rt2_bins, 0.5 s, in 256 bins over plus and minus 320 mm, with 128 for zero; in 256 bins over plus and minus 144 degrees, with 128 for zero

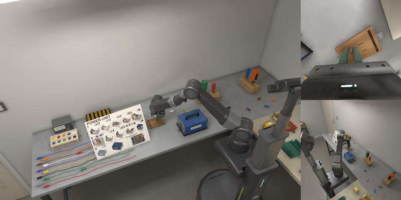R 525 430 32, 0 0 -100, 46 89 0, 18. Base. Camera -732 833 1470, 71 -20 -67, -33 -94 -8

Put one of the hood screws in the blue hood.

0 128 128 128 128 128 128 255 128 128 128
